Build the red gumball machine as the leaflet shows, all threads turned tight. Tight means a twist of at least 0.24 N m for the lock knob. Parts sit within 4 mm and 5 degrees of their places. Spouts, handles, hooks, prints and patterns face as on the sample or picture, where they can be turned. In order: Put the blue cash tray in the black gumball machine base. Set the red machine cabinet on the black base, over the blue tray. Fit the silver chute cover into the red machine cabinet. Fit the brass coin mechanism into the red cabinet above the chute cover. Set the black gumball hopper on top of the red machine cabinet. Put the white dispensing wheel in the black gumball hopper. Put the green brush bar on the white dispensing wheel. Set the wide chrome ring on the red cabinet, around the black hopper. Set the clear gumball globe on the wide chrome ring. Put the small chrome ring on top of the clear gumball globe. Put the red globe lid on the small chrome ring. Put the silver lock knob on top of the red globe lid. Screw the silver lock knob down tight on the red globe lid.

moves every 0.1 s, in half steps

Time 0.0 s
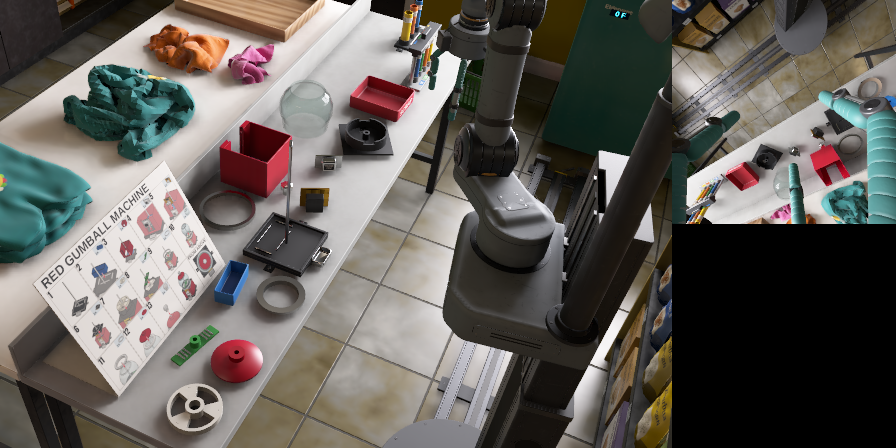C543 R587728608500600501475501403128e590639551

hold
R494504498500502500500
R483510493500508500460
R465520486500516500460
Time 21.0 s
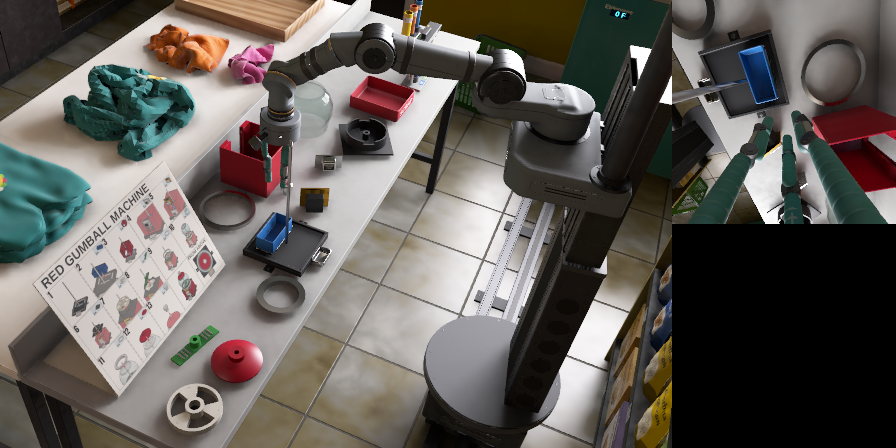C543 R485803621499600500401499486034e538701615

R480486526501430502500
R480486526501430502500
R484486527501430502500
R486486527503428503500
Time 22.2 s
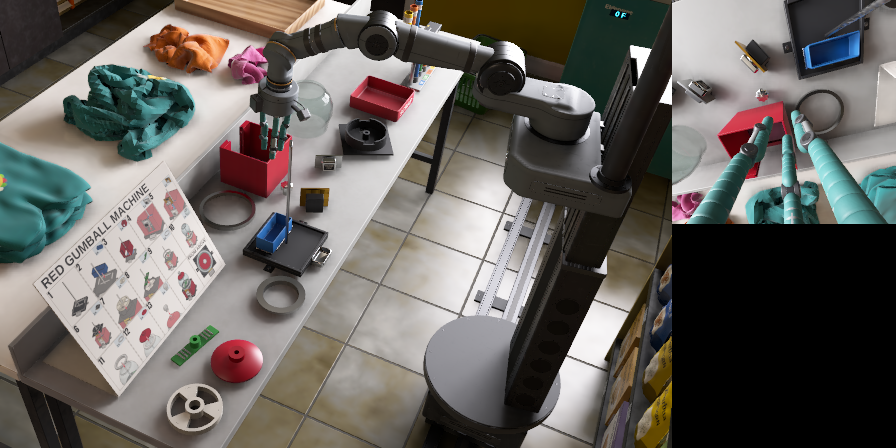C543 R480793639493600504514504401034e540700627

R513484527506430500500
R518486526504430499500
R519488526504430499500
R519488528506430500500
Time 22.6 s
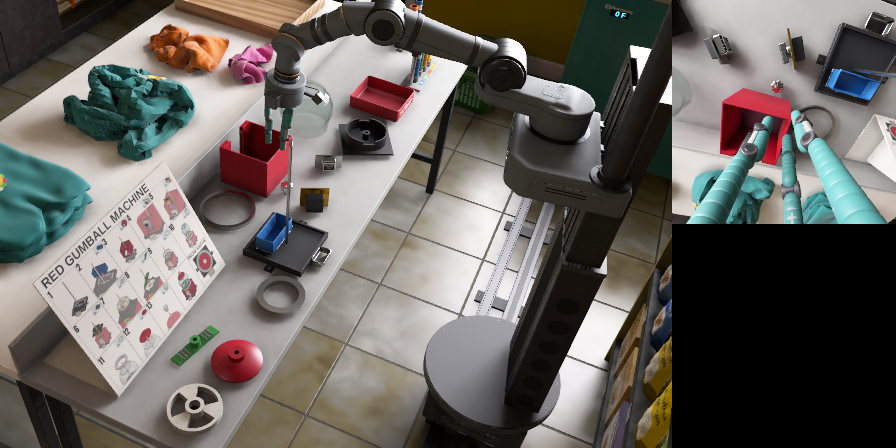C543 R484790645491600504561509421034e543693632

R519488526508430500500
R519492526509430498500
R519496526507430498500
R517502528507430498500
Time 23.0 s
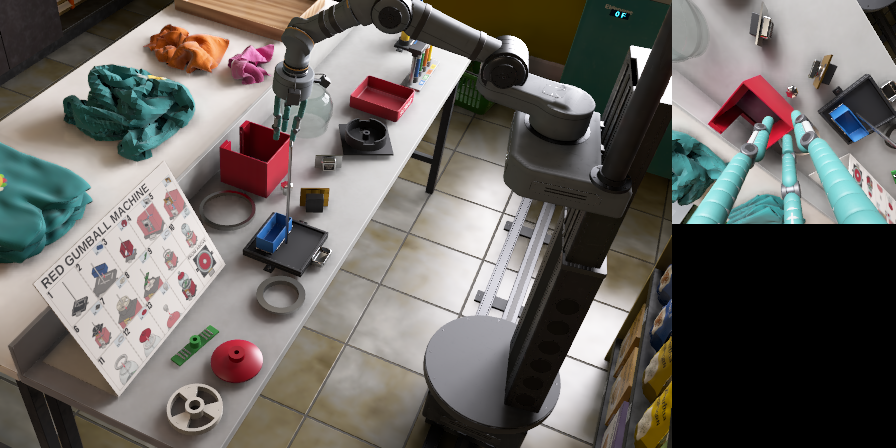C543 R487788650489599505590512457034e547688636

R513508529509430498500
R507516527509430498500
R502524521509430498500
R498528516509430498500
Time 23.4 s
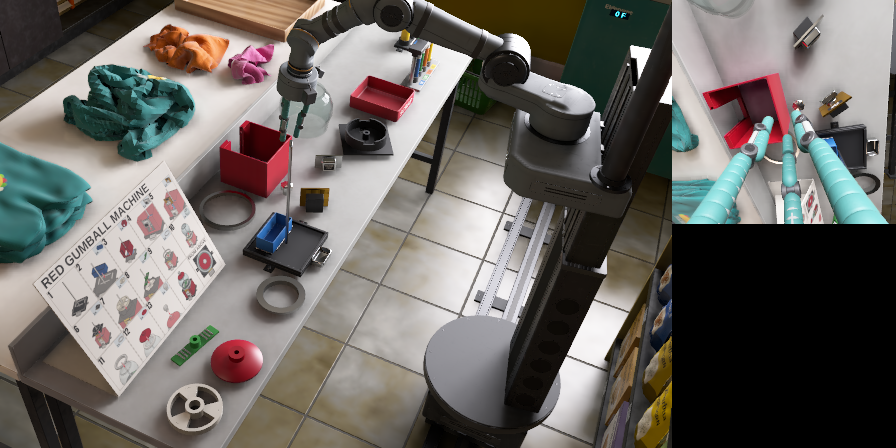C543 R489792656488599506599512508034e548689641

R495530511511432499500
R493528509511440499500
R494524505509448498500
R494516505504462499500
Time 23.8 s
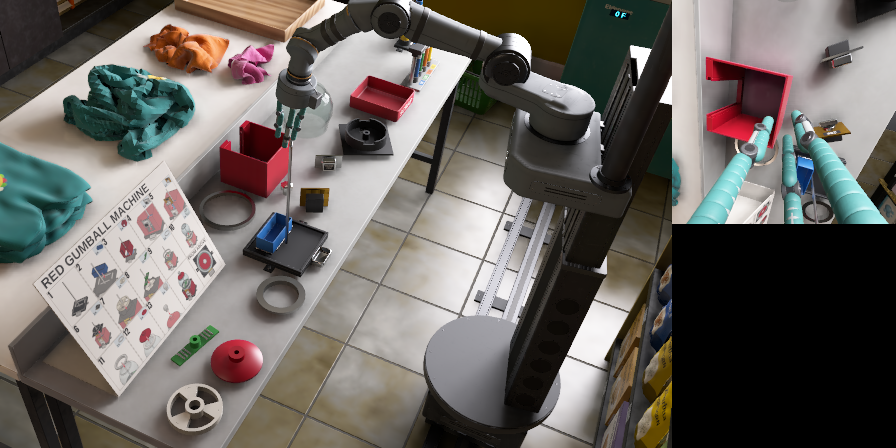C543 R488797657486599507585508552034e547693642

R495510503502478501500
R499504502502490501500
R500502500
hold
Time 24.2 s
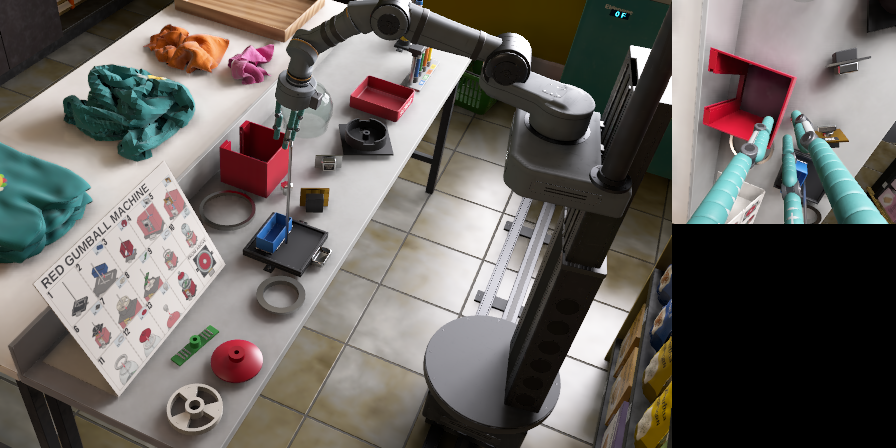C543 R487799658485599507579508561034e547695642

hold
hold
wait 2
R501508498
R499518498500502500500
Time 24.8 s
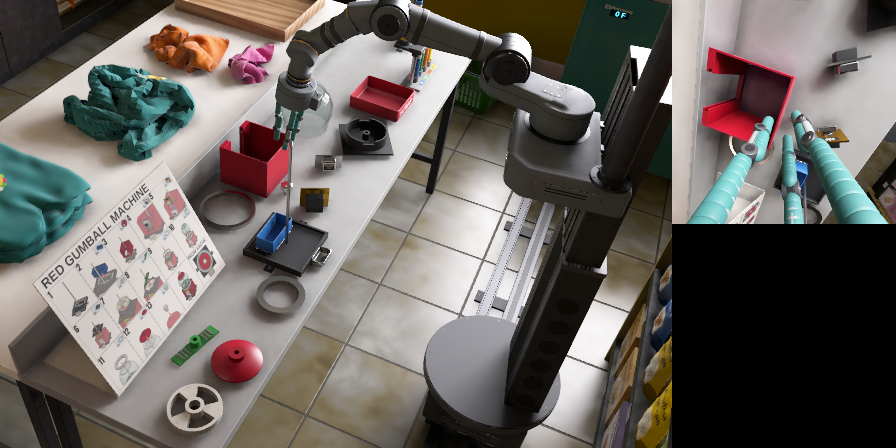C543 R487800657486599507579507560034e547695642

R497534497
R494546498498502499500
R494554500
R491554502
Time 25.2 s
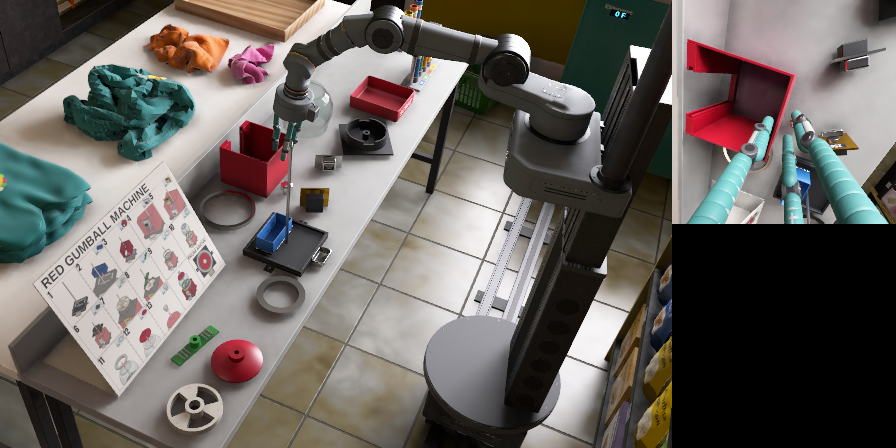C543 R486810657486599506580507559034e545703642

R493552504
R493548504
R495536503
R496524501
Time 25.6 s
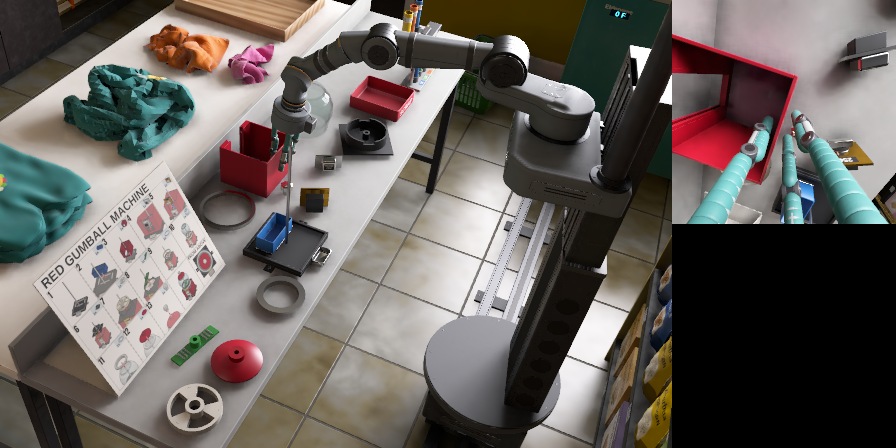C543 R485819658486599506580508559034e544714641

hold
R499504502
hold
R500500500502500501466
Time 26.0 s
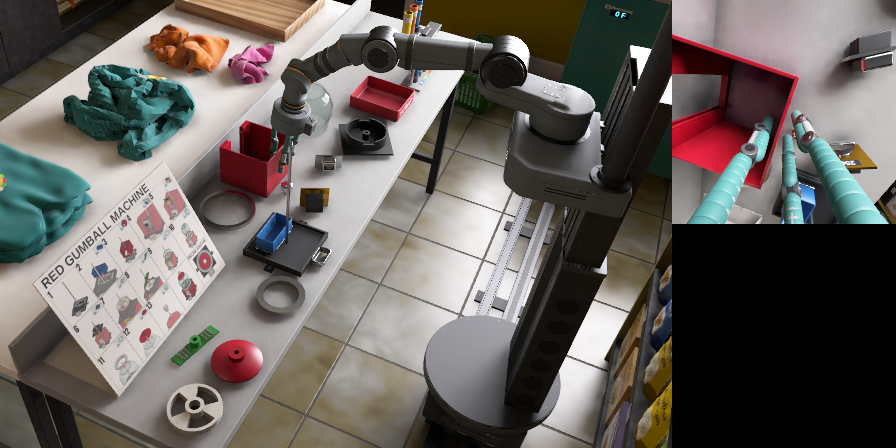C543 R485820658486599506580508559034e544716641

hold
R500498500500500500500
R499500502
hold
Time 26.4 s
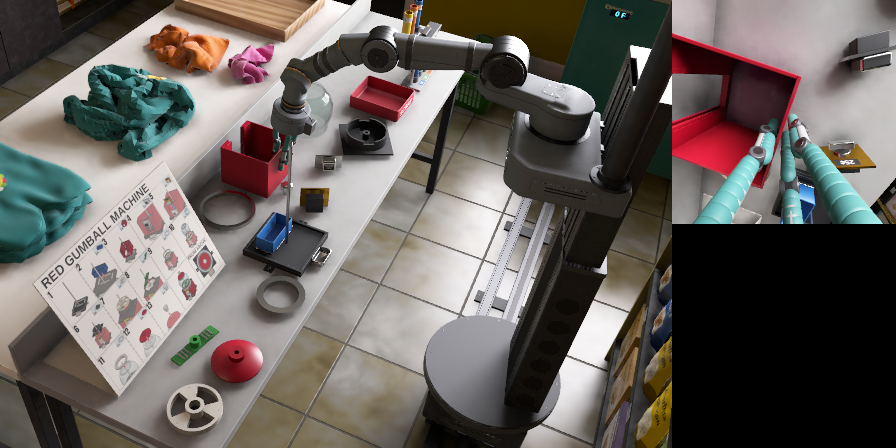C543 R485820658487599506580507559018e544716641

hold
hold
hold
hold
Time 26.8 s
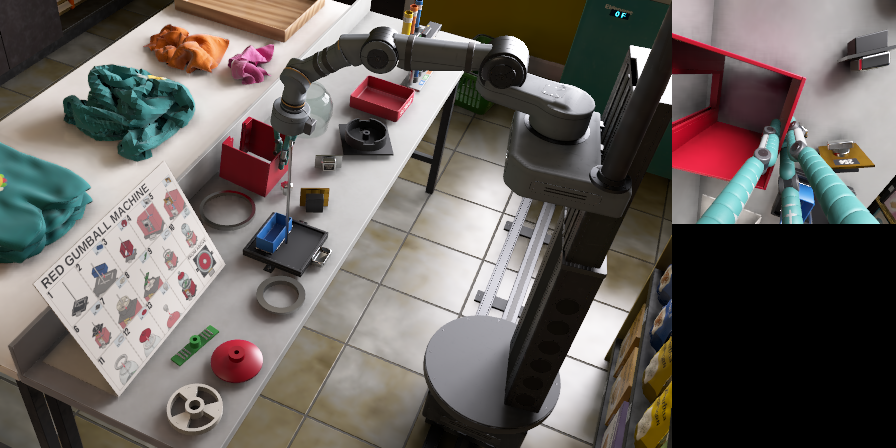C543 R485820658488599506580507559010e544716641

hold
R496500501
R496498501
R496488501
R496474501501502502500
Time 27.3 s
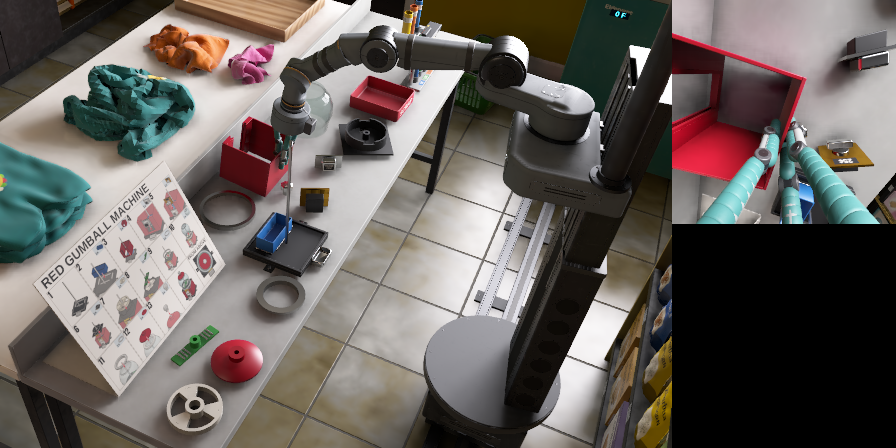C543 R485819658488599506580507559010e544716641

R500460500499514504500
R507456498497528503500
R511446499496540505500
R514442496495546503500
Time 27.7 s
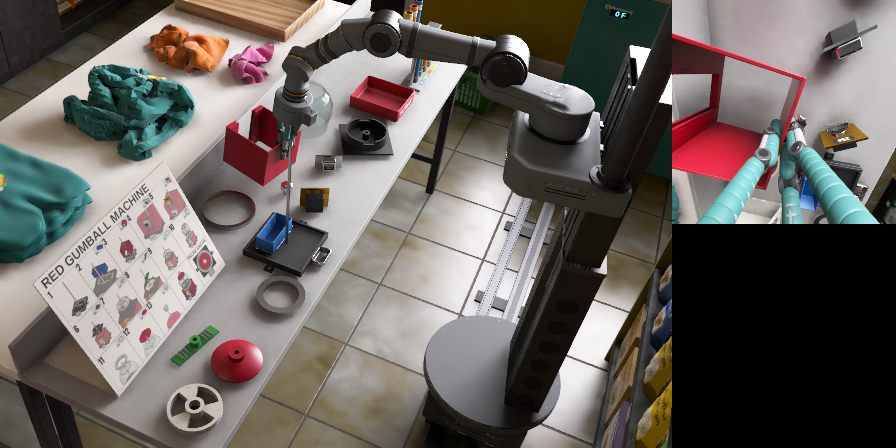C543 R487809657488599506592509539009e544706641

R514440496495548503500
R516442494495548503500
R514442496495550503500
R514442496496550501500
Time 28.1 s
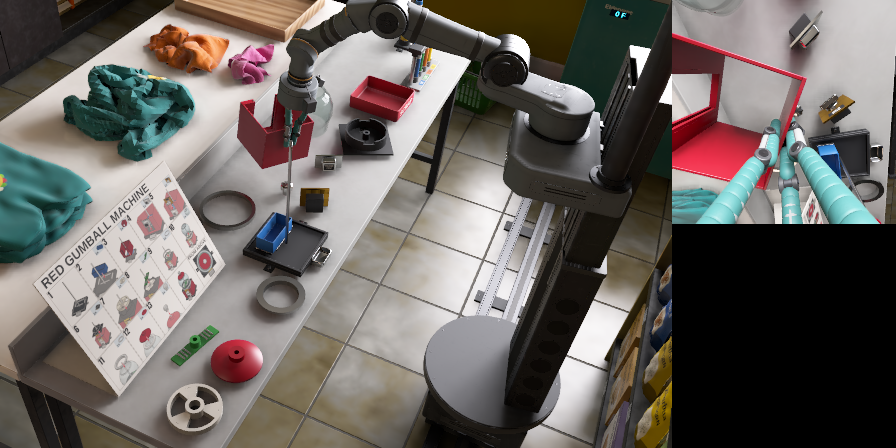C543 R491798656490599504599510502009e547694642

R511442497496548501500
R509442496498548501500
R507440498498548501500
R500442500498548501500
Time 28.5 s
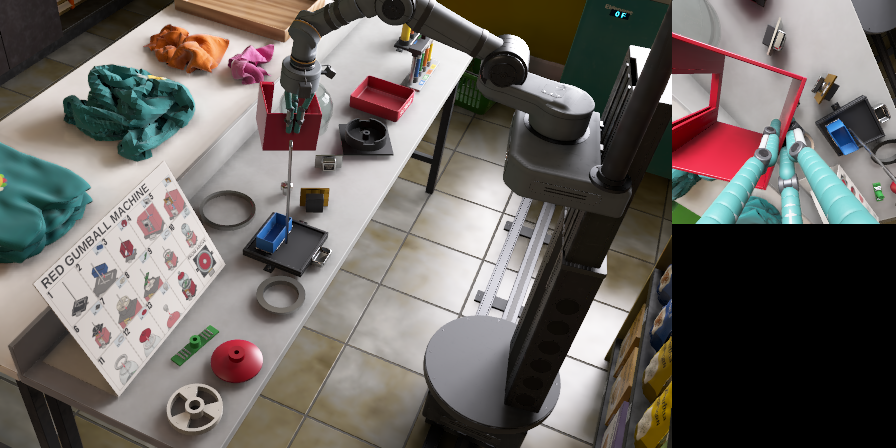C543 R492786655491600503593509465009e549684641

R491454504498544499500
R482472505498542499500
R475500507500542500500
R474524509500544500500
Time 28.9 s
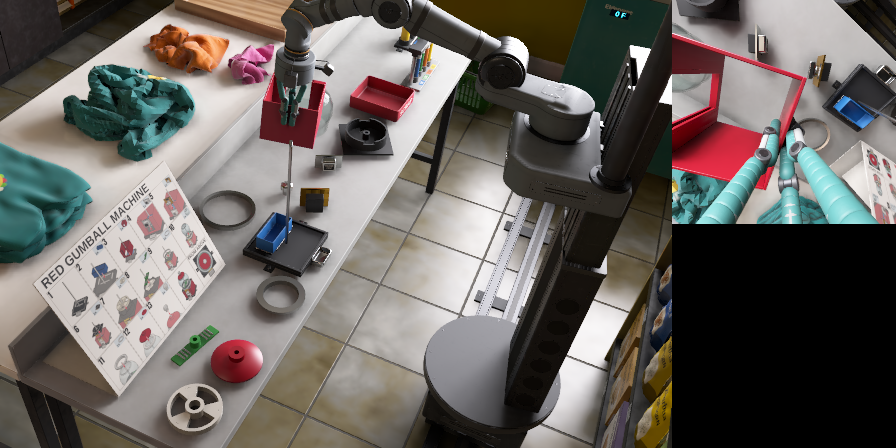C543 R489783657493600502577506436009e548686640

R477534508500542500500
R483532508502536501500
R490522505502524501500
R495510503502514501500
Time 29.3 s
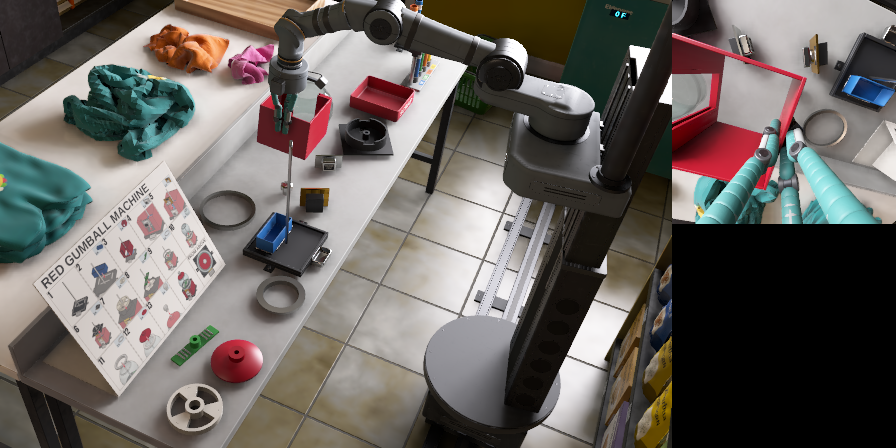C543 R485790658493600501560504420009e544697641

R498502501
R500498500506502500500
R500494500507500498500
hold
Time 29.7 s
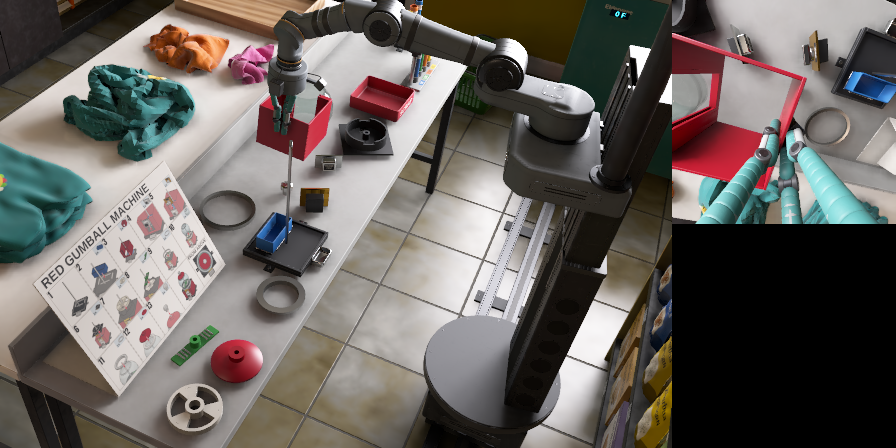C543 R485790658494600502558505419009e544698640

hold
hold
R504486501e501490502
R502468501e504474501
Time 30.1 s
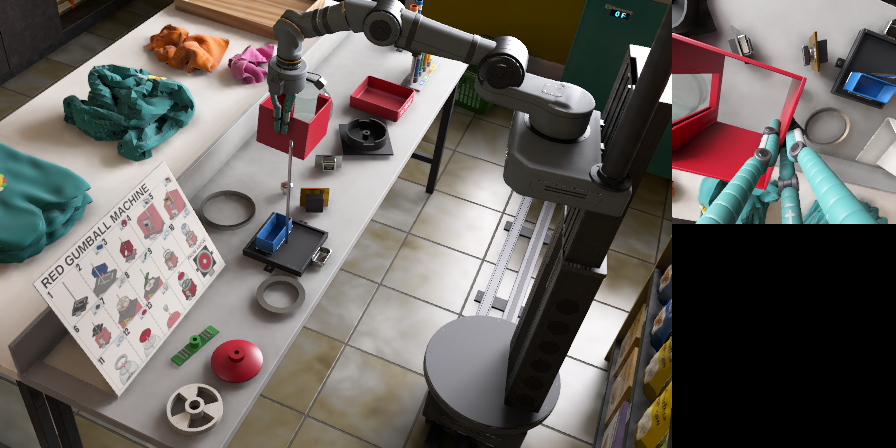C543 R485789658494600502558505419009e544698641

R502454501e499458498
R502454499e497456495
R501462498505500497500
R502478499
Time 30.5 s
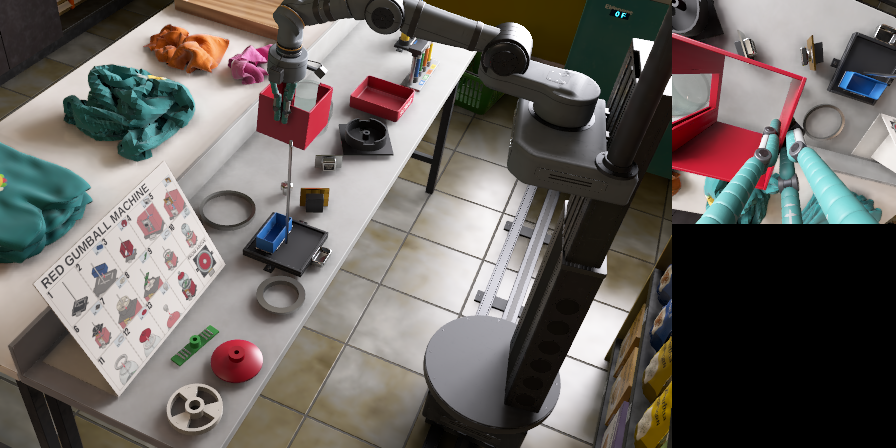C543 R485781658494600503558506419009e544690641

hold
hold
hold
R502494501
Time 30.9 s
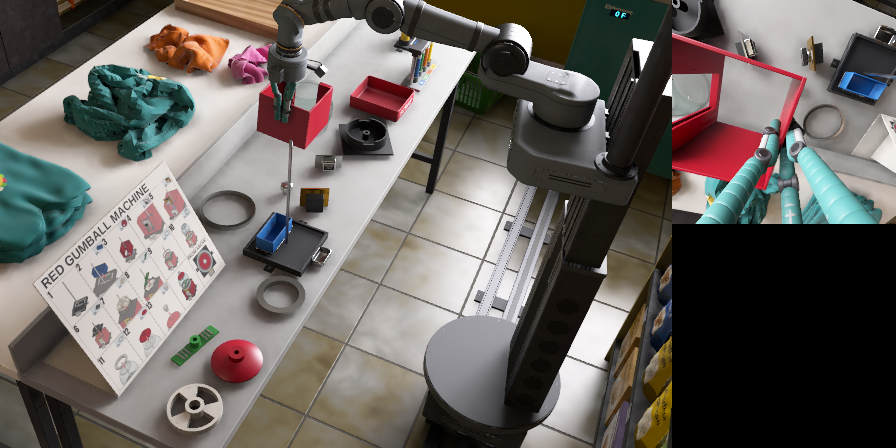C543 R485780658494600503558505419009e544690640

B500505500
B502516500
B506531500
B508544500
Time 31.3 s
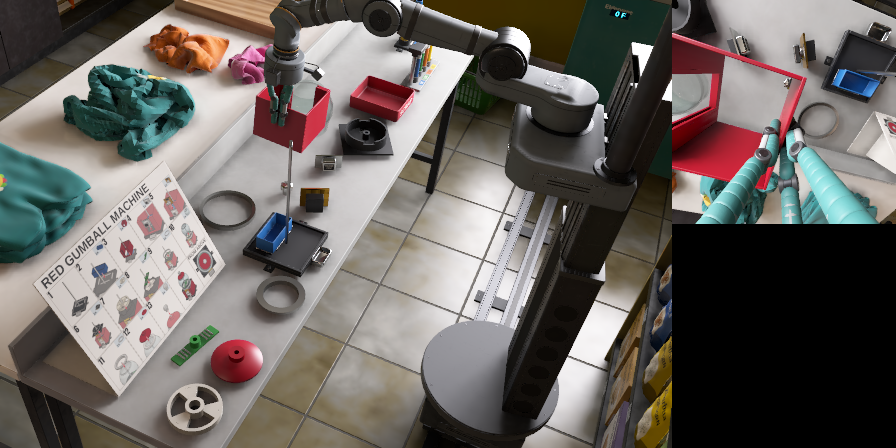C543 R482780651494600502558505419009e542690635

B508554500
B509559500
B511560500
B510557500
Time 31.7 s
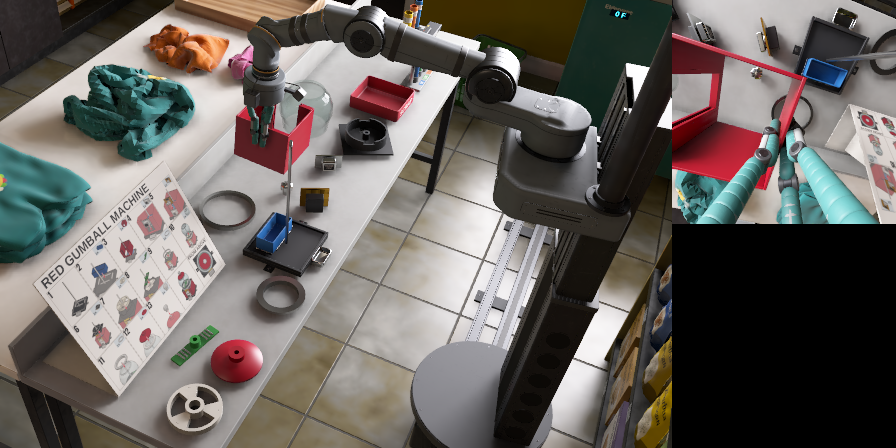C543 R471780626494600503558506419009e531690612

B508551500
B507541500
B505528500
B502514500
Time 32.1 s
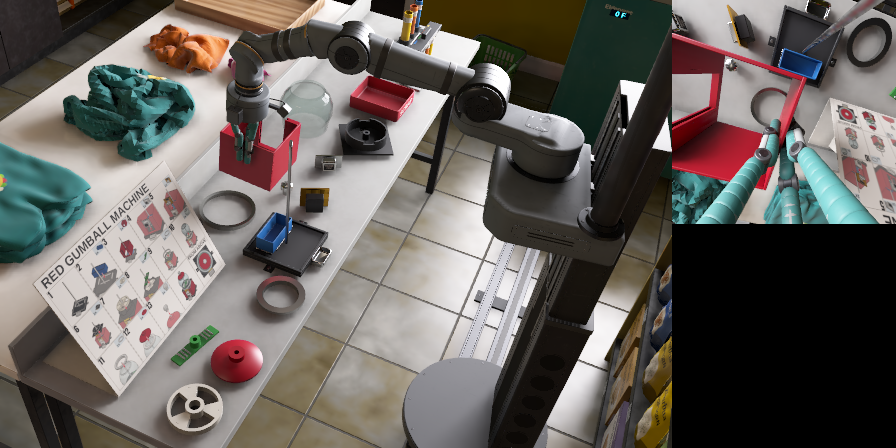C543 R464780611494600503559506419009e524690595

hold
hold
hold
hold
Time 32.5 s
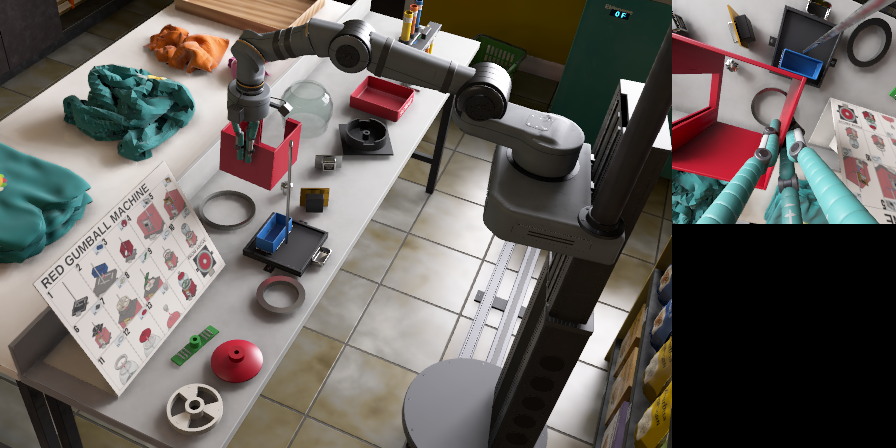C543 R465780612494600502558505419009e524690595

hold
hold
hold
R505486504502504499500
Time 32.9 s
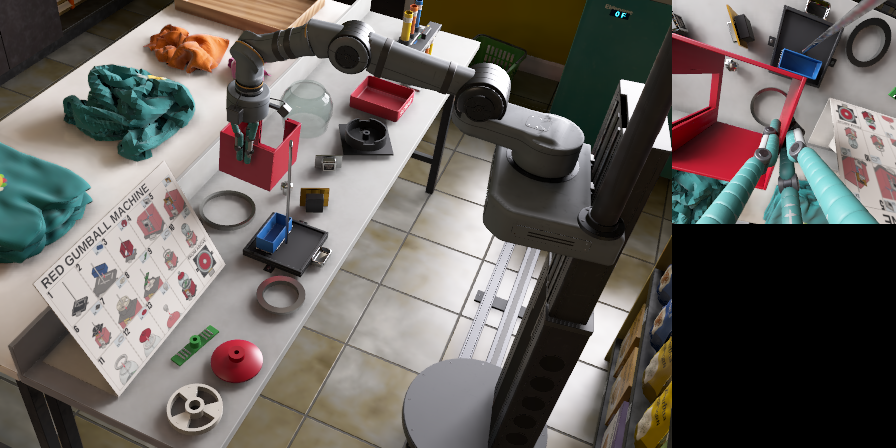C543 R464780612494600503558505419009e524690594

R512474503502510499500
R522454504502520499500
R532436505501530498500
R544422513501540498500
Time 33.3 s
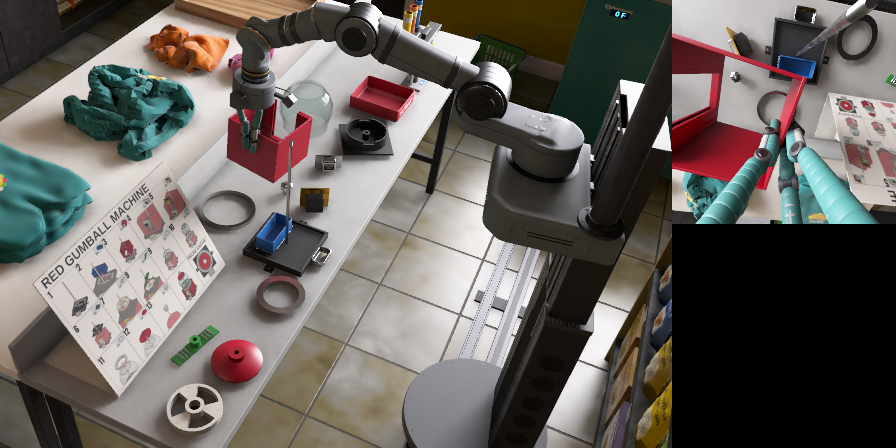C543 R469770613494600502543505410009e527680595

R555418520499546498500
R562420530499548496500
R568426538499548496500
R569430543499548496500
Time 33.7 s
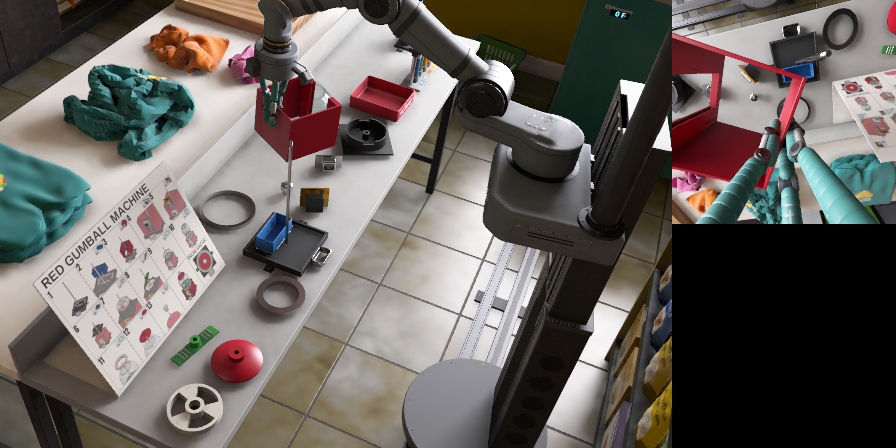C543 R482754620495600502508502400009e536663599

R568430540499548496500
R556426529500546494500
R543422510500544494500
R520420483500544494500
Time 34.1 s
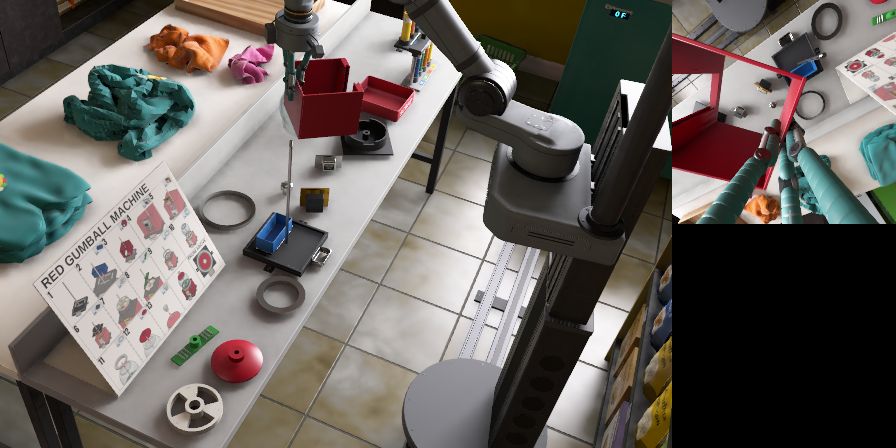C543 R492739625498600501474501403009e546652601

R498420458499544496500
R474428438499546496500
R462438429499546496500
R454456427499544496500
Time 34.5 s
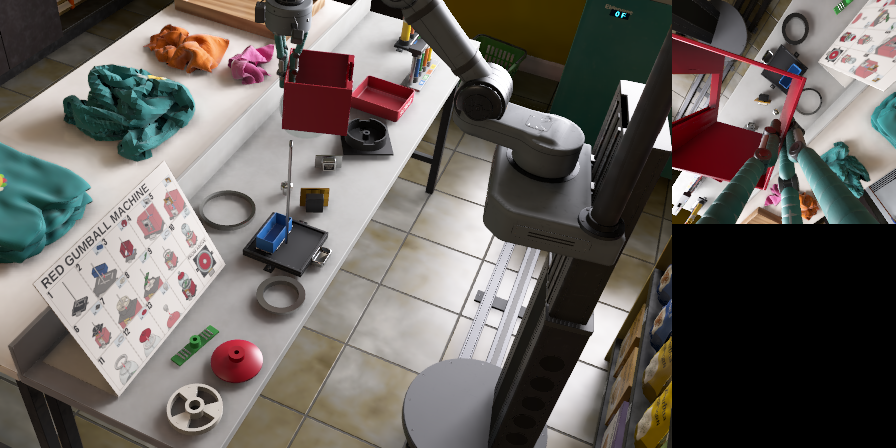C543 R487724612500600500443500418009e544651594

R452474434501542496500
R454502449501538496500
R460532466501532496500
R473564484499524498500
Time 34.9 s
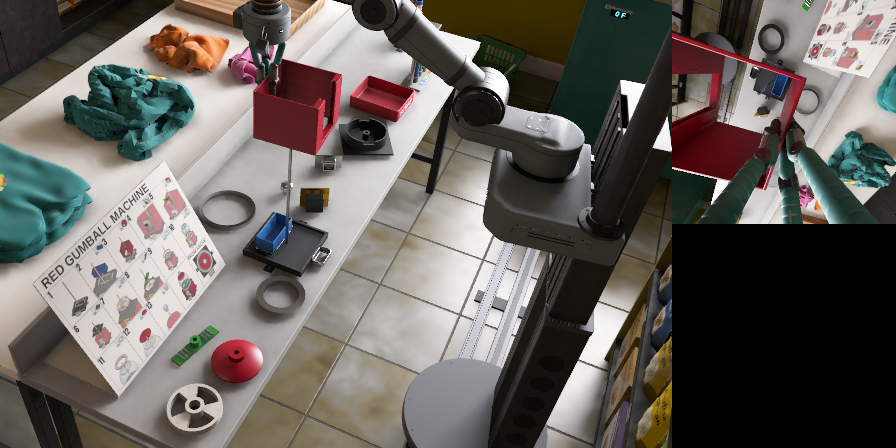C543 R477728603501600501423502437009e533660587

R487588496499518498500
R499606502
R506614500
R509618498
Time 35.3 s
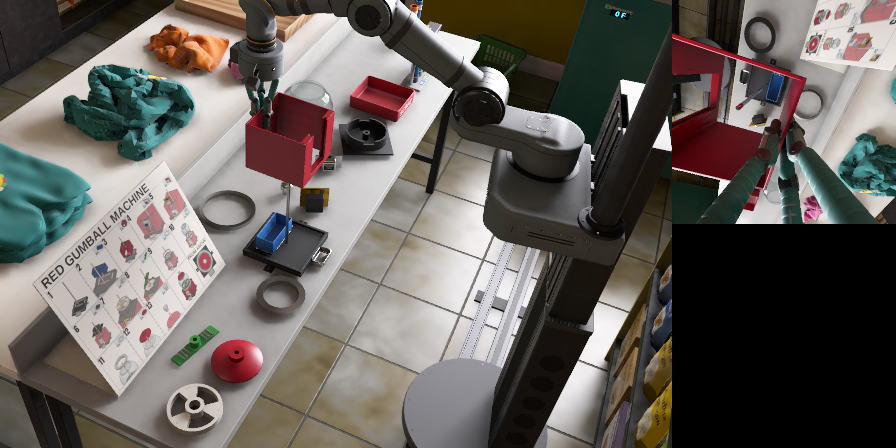C543 R475751603500600501419501442009e531664587

R509618498
R506618500
R506616500
R506616500
